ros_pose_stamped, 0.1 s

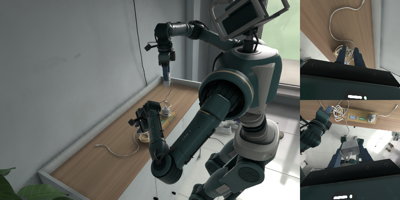R 356 76 393, -1 -2 -100, 35 -94 1, 53. L 460 212 136, 56 -13 -82, 66 -53 54, 24. Base. Camera -104 895 809, 49 -71 -50, -84 -53 -8
right_pose: {position: {x: 0.3560, y: 0.0755, z: 0.3929}, orientation: {x: 0.984, y: 0.178, z: -0.008, w: 0.008}}
right_gripper: {position: 0.0526}
left_pose: {position: {x: 0.4603, y: 0.2121, z: 0.1356}, orientation: {x: 0.844, y: 0.443, z: 0.230, w: 0.197}}
left_gripper: {position: 0.0241}
base: {forward: 0.0000, left: 0.0000, turn_left: 0.000}

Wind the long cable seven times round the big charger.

right_pose: {position: {x: 0.3562, y: 0.0755, z: 0.3933}, orientation: {x: 0.984, y: 0.178, z: -0.009, w: 0.008}}
right_gripper: {position: 0.0438}
left_pose: {position: {x: 0.4903, y: 0.1997, z: 0.1256}, orientation: {x: 0.920, y: 0.325, z: 0.152, w: 0.157}}
